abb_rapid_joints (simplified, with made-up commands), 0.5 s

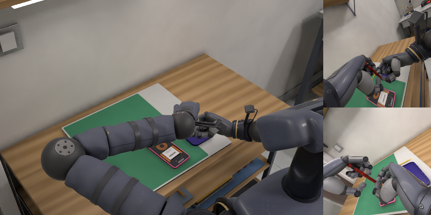R joints 53 47 -70 125 15 -27 132, 481 29 927, 0 98 -22, 100 0 0, 0, tips 18 38 106, 19 50 107, 7 45 63, -10 43 56, -22 42 51. L joints 112 43 -103 132 49 -53 80, 471 24 961, 23 -25 -94, -82 47 -32, 10, tips 18 -29 107, 18 -65 108, 7 -44 74, -10 -41 66, -21 -39 59. Torso joints 564. Base. Camera -283 470 1796, 69 -31 -66, -39 -92 2
T_ROB_R: MoveAbsJ [52.7,46.7,-69.7,125.3,15.5,-26.7,132.2], v10, fine, tool0;
T_ROB_R: g_MoveTo 0.0;
T_ROB_R: Set_thumb [17.6,37.7,105.6];
T_ROB_R: Set_index [19.4,50.3,106.8];
T_ROB_R: Set_middle [6.8,45.0,62.6];
T_ROB_R: Set_ring [-9.9,43.1,55.8];
T_ROB_R: Set_little [-21.8,41.8,50.8];
T_ROB_L: MoveAbsJ [111.7,43.5,-103.4,132.2,49.1,-52.6,80.4], v10, fine, tool0;
T_ROB_L: g_MoveTo 10.1;
T_ROB_L: Set_thumb [17.6,-29.1,106.7];
T_ROB_L: Set_index [17.7,-64.8,107.7];
T_ROB_L: Set_middle [6.7,-43.6,74.4];
T_ROB_L: Set_ring [-9.9,-40.6,66.3];
T_ROB_L: Set_little [-21.2,-39.3,59.2];
Set_torso [564.0];
Set_base [0.0,0.0,0.0];

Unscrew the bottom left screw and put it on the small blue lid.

T_ROB_R: MoveAbsJ [52.7,46.7,-69.7,125.4,15.6,-26.7,132.2], v10, fine, tool0;
T_ROB_R: Set_thumb [20.4,52.1,96.4];
T_ROB_R: Set_index [21.7,40.2,100.7];
T_ROB_R: Set_middle [6.8,44.3,63.3];
T_ROB_R: Set_ring [-10.1,43.4,55.6];
T_ROB_R: Set_little [-21.4,41.5,51.2];
T_ROB_L: MoveAbsJ [112.5,41.6,-103.6,132.9,47.7,-56.5,81.3], v20, fine, tool0;
T_ROB_L: g_MoveTo 5.5;
T_ROB_L: Set_thumb [17.6,-34.0,106.8];
T_ROB_L: Set_index [17.9,-64.9,107.8];
T_ROB_L: Set_ring [-10.0,-40.6,66.3];
T_ROB_L: Set_little [-21.0,-39.3,59.2];
